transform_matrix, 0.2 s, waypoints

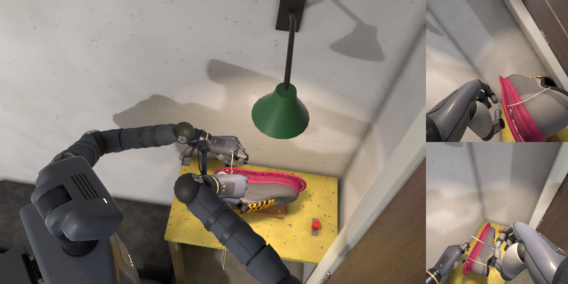R 463 25 430, 29 51 -81, 80 -59 -9, 0, tips 17 39 106, 20 51 108, 7 45 63, -10 43 57, -22 41 52. L 586 152 209, 39 -39 -84, -65 53 -55, 5, tips 17 -33 107, 18 -62 108, 7 -43 74, -10 -40 66, -21 -39 60. Base. Camera 119 -448 1487, 28 47 -83, 87 -50 1
right matrix: 0.520 0.802 0.294 0.463 0.621 -0.591 0.515 0.025 0.587 -0.086 -0.805 0.430; gripper: 0.000; thumb: 0.017 0.039 0.106; index: 0.020 0.051 0.108; middle: 0.007 0.045 0.063; ring: -0.010 0.043 0.057; little: -0.022 0.041 0.052
left matrix: -0.659 -0.646 0.386 0.586 -0.751 0.532 -0.392 0.152 0.048 -0.548 -0.835 0.209; gripper: 0.005; thumb: 0.017 -0.033 0.107; index: 0.018 -0.062 0.108; middle: 0.007 -0.043 0.074; ring: -0.010 -0.040 0.066; little: -0.021 -0.039 0.060
base: 0.000 0.000 0.000

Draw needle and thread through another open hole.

right matrix: 0.595 0.788 0.160 0.470 0.710 -0.608 0.354 0.037 0.376 -0.097 -0.921 0.332; thumb: 0.019 0.051 0.099; index: 0.021 0.040 0.100; little: -0.021 0.041 0.052
left matrix: -0.659 -0.645 0.385 0.586 -0.750 0.532 -0.393 0.151 0.049 -0.548 -0.835 0.209; thumb: 0.017 -0.031 0.107; middle: 0.007 -0.044 0.073; ring: -0.010 -0.040 0.065; little: -0.021 -0.039 0.058
base: 0.000 0.000 -0.001
